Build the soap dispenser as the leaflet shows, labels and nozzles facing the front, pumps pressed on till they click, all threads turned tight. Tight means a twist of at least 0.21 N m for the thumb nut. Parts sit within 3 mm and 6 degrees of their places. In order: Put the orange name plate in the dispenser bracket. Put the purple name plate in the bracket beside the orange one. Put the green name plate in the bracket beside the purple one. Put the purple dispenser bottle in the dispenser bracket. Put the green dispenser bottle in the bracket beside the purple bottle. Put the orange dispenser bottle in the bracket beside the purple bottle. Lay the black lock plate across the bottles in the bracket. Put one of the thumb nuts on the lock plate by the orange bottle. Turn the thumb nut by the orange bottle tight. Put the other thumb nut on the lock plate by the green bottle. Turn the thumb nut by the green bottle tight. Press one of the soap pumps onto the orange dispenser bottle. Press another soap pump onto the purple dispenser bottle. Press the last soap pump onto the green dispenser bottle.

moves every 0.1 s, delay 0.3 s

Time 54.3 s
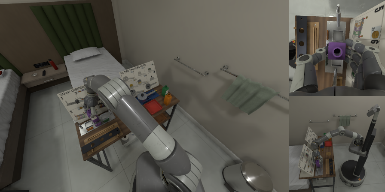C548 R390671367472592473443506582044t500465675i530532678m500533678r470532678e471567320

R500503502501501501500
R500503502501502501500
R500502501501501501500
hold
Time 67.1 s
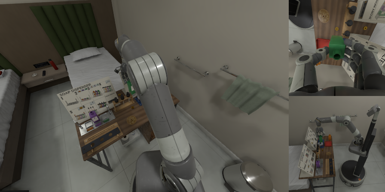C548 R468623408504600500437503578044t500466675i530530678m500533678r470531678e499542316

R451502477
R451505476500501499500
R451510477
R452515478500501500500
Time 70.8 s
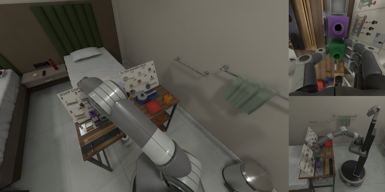C548 R406674376499600501443499582044t500466675i530530678m500533678r470531678e468563311

R501500500t500510498i500494499m500493499r500495499
Rt500499500i500501500m500501500r500501500
Rt500498500i500502500m500502500r500502500
Rt500498500i500503500m500503500r500503500
Rt500497500i500504500m500504500r500504500
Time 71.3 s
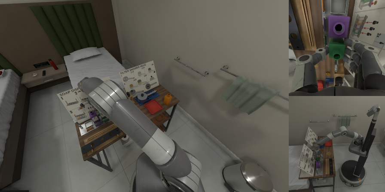C548 R406674376499600501443499582045t500465675i530530678m500533678r470531678e468563311

Rt500493500i500511500m500507500r500508500
Ri500509500m500505500
hold
hold
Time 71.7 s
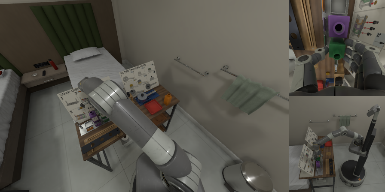C548 R406674376499600501443499582052t500462676i530534678m500537678r470535678e468563311

hold
hold
R500489500
R500477500
R501470500
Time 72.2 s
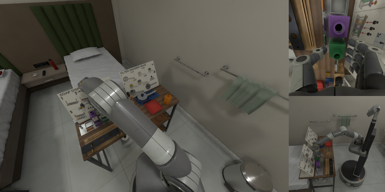C548 R406674376499600501443499582061t500457675i530542678m500541678r470541678e468563311

R503471500500502500500t500498500i500502500m500503500r500503500
R510476503499506500500
R521480505499511501500
R535484509499517501500m500501500
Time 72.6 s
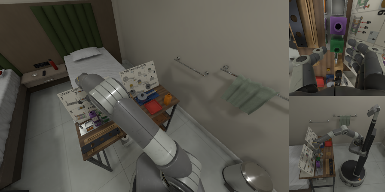C548 R406663376498600501444498583062t500456675i530542678m500541678r470541678e471558309

R546486512499523501500
R553489514499528502500e521479492
R555491514499531502500
R554492513499533502500
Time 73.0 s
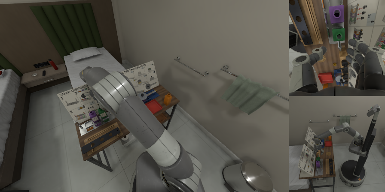C548 R417656379497600501462498593065t500455675i530543678m500543678r470543678e476552308

R553494514500534502500
R551495513500534502500
R549496512500533502500
R548497512501533501500
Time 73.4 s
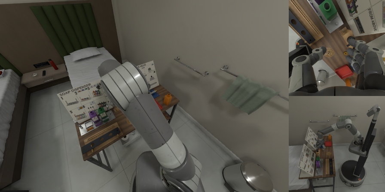C548 R441652386494600502510499599065t500455675i530543678m500543678r470543678e486543305

R547498512501534501500
R546499511502534502500
R545499511502533501500e503496495
R545499511502533501500e499499496
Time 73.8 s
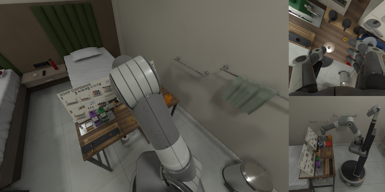C548 R463651391492600506559499581065t500455675i530543678m500543678r470543678e493538303

R544500511502533501500e499500498
R545500512502534500500
R546500512502534500500
R546501512503533500500
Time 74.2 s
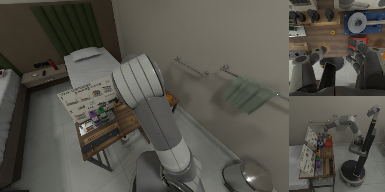C548 R483650397494599513591500541065t500455675i530543678m500543678r470543678e495536301

R547502512503533499500
R548503513502534499500
R549503514502533499500
R551504514502533498500
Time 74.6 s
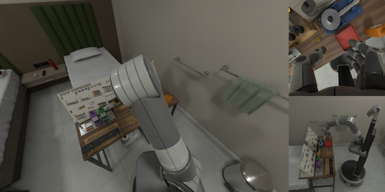C548 R504651402501599517599501490065t500455675i530543678m500543678r470543678e494537302

R554506514503533498500
R554508515502531498500
R552510515502528498500
R545512514502523498500
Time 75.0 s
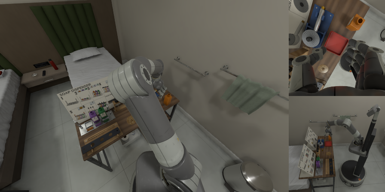C548 R526652408512598516581500442065t500455675i530543678m500543678r470543678e489544310

R535514510501517498500
R522516506501511499500
R511515504501505499500
R504508502
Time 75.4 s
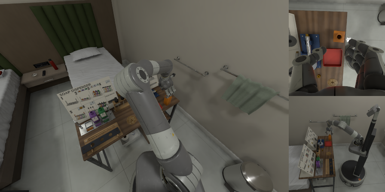C548 R547657415520597512552500415065t500455675i530543678m500543678r470543678e488555324

R501502500500500500500
hold
R500500500
R500502500t500502500i500497500m500497500r500497500
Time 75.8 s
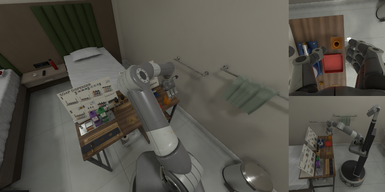C548 R552662416522597511545500411065t500455675i530543678m500543678r470543678e488560330

R502508501500497500500t500505500r500498500
R505516502500494500500t500502500r500497500
R507525504500495500500t500506500i500497500m500497500r500497500
R506530505501497500500t500500501i500499500m500499500r500499500
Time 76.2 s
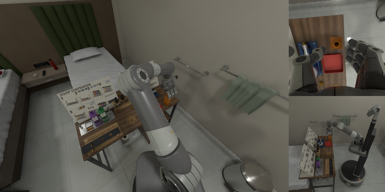C548 R552663416521597511546500411064t500455675i530542678m500542678r470542678e488560330

R505526504t500499500
R505518502t500498500i500501500
R503509500500500500500
hold
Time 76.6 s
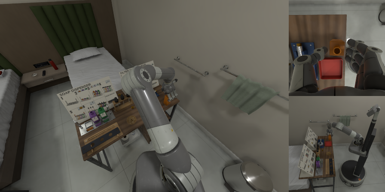C548 R555675418521597513551500414058t500458676i530540678m500540678r470540678e491565336

hold
Rt500504500i500495500m500496500r500496500
Rt500505500m500495500r500495500
Ri500495500m500495500
R500500500t500505500i500494500m500495500r500495500
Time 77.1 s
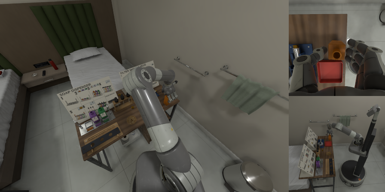C548 R556678418521597512551500414059t500457676i530540678m500540678r470540678e491566337

Rt500505500i500494500m500495500r500495500
Rt500505500i500494500m500495500r500495500
Rt500499500i500494500m500499500r500495500
Rt500499500i500494500r500501500
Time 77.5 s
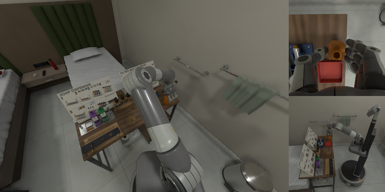C548 R556677418521597513551500414050t500462676i530535678m500535678r470536678e491566337

Rt500509498i500496499m500495499r500497499
Rt500520495i500494498m500490498r500493498
Rt500527492i500490497m500487497r500488497
Rt500524492i500489496
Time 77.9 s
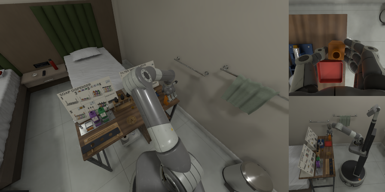C548 R556677418521597513551500414048t500462676i530529679m500533679r470532678e491566337

Rt500524492i500488496m500486496r500487497
Rt500523493m500485496
hold
R500498500
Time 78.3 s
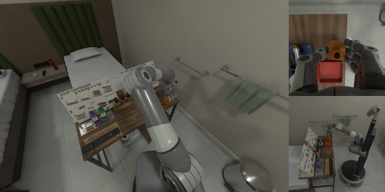C548 R556678418521597513551500414044t500465676i530529678m500533678r470532678e491566337

R500488500500499500500
R500476499500497500500
R498463497500493500500
R496454494500490500500
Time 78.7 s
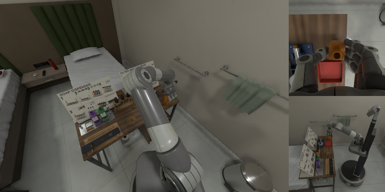C548 R556677418520597512552500414044t500465675i530529678m500533678r470532678e491566337

R492449488500487500500
R489446483500484501500
R484446478499483501500
R479450474499482500500
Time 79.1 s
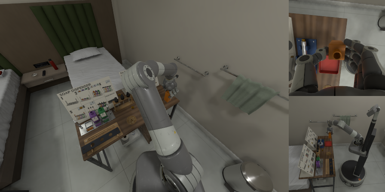C548 R555659416519597515562501421044t500465675i530529678m500533678r470532678e493556330

R474454471499481500500
R471459470499481501500
R472468473499483501500
R474475478499485500500
